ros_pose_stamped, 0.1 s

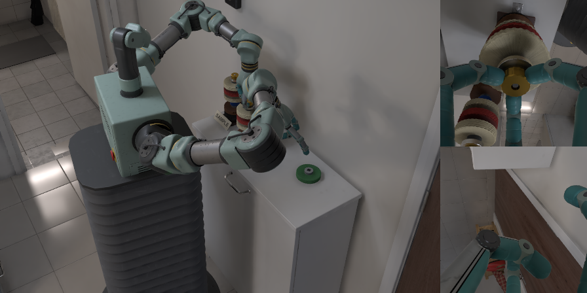R 433 -258 319, 41 -11 -91, 88 -22 42, 91, tips 0 27 98, 58 33 147, -58 33 147. L 471 126 209, 0 0 -100, -66 -75 0, 24, tips 0 22 132, 16 -10 132, -17 -10 132. Base. Camera -183 -1300 1307, 27 72 -64, 93 -37 -2
right_pose: {position: {x: 0.4334, y: -0.2583, z: 0.3194}, orientation: {x: 0.771, y: 0.599, z: 0.130, w: 0.171}}
right_gripper: {position: 0.0913}
right_thumb: {thumb_x: 0.0000, thumb_y: 0.0271, thumb_z: 0.0975}
right_index: {index_x: 0.0582, index_y: 0.0334, index_z: 0.1468}
right_middle: {middle_x: -0.0579, middle_y: 0.0332, middle_z: 0.1466}
left_pose: {position: {x: 0.4706, y: 0.1260, z: 0.2087}, orientation: {x: 0.935, y: -0.355, z: 0.000, w: 0.000}}
left_gripper: {position: 0.0244}
left_thumb: {thumb_x: 0.0000, thumb_y: 0.0221, thumb_z: 0.1322}
left_index: {index_x: 0.0162, index_y: -0.0098, index_z: 0.1320}
left_middle: {middle_x: -0.0169, middle_y: -0.0097, middle_z: 0.1322}
base: {forward: 0.0000, left: 0.0000, turn_left: 0.000}

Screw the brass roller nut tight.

right_pose: {position: {x: 0.4333, y: -0.2587, z: 0.3194}, orientation: {x: 0.771, y: 0.599, z: 0.131, w: 0.171}}
right_thumb: {thumb_x: 0.0000, thumb_y: 0.0268, thumb_z: 0.0983}
right_index: {index_x: 0.0587, index_y: 0.0333, index_z: 0.1470}
right_middle: {middle_x: -0.0586, middle_y: 0.0337, middle_z: 0.1471}
left_pose: {position: {x: 0.4704, y: 0.1241, z: 0.2084}, orientation: {x: 0.788, y: -0.616, z: -0.001, w: 0.000}}
left_gripper: {position: 0.0095}
left_thumb: {thumb_x: 0.0000, thumb_y: 0.0154, thumb_z: 0.1285}
left_index: {index_x: 0.0095, index_y: -0.0039, index_z: 0.1272}
left_middle: {middle_x: -0.0094, middle_y: -0.0031, middle_z: 0.1270}
